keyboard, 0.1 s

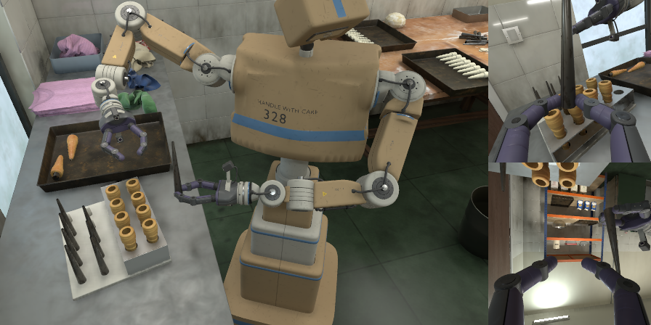R -286 574 738, 46 25 -85, 88 -1 47, 31, tips 0 -24 146, 0 23 146. L -161 665 695, -100 2 7, 7 24 97, 14, tips 0 14 145, 0 -17 146. Base. Camera 863, 0 63 77, 100 0 0

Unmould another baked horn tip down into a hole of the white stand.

R> d8 r6 s2 i2 q1 j1 x5 L> d1 f1 w3 i4 x14
